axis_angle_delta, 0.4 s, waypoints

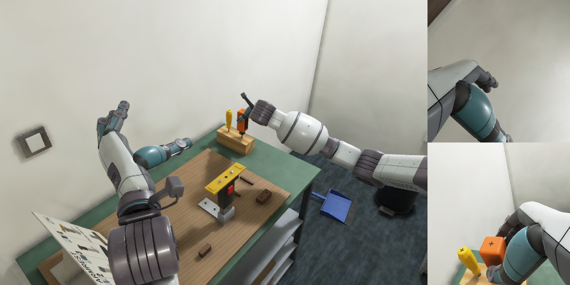R 800 -687 200, 68 -20 -71, -27 -96 0, 52, tips 22 22 153, 30 94 155, 6 95 154. L 701 66 635, 14 -98 -11, -93 -9 -35, 119, tips 21 13 152, 30 -130 154, 6 -130 154. Camera 367 444 968, 37 -70 -61, -89 -45 -3

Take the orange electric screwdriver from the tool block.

right position: 0.4 -0.1 -0.8; gripper: 5.2; thumb: 0.0 0.0 0.0; index: 0.0 0.1 0.0; middle: 0.0 0.0 0.0
left position: 0.0 0.0 0.0
